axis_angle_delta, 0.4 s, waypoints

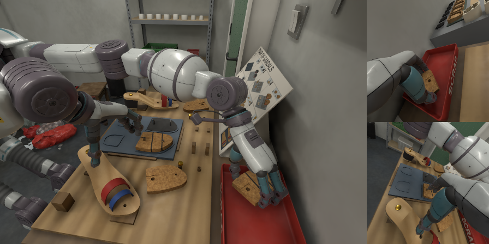R 693 -82 115, 0 1 -100, 31 95 1, 119, tips 22 -14 152, 30 130 154, 6 130 155. L 1064 -103 45, 12 -6 -99, -66 74 -12, 77, tips 22 -10 153, 30 -106 155, 6 -107 155. Base. Camera 949 -414 463, -15 79 -59, 98 19 0

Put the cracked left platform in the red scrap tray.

right position: 0.0 0.0 0.0; thumb: 0.0 0.1 0.0; index: 0.0 0.0 0.0; middle: 0.0 0.0 0.0
left position: 0.0 0.0 -2.0; rotation: -1.00 0.05 -0.08 0.5; gripper: 6.2; thumb: 0.3 -4.3 -0.8; index: -0.1 2.7 -0.3; middle: 0.0 1.6 -0.2
base: 0.0 0.0 0.0
